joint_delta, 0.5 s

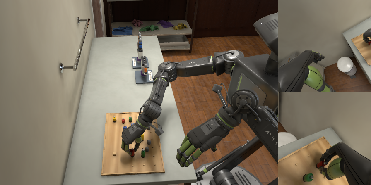R joints 75 25 -85 85 45 -66 58, 596 -64 55, 1 -1 -100, 99 15 1, 10, tips 15 32 124, 24 58 126, 6 57 125, -10 41 58, -22 41 53. L joints 99 54 -61 114 77 -102 55, 456 225 335, 0 0 -100, -100 0 0, 96, tips 15 12 123, 21 -106 124, 4 -106 125, -13 -107 122, -28 -104 102. Torso joints 340. Base. Camera 758 646 949, -21 -76 -61, -96 28 -1

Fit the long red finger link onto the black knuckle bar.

R541640543645561437479490t502517494i498489496m500493496r499502498l500500499 L500500500501500500500500 B500500500
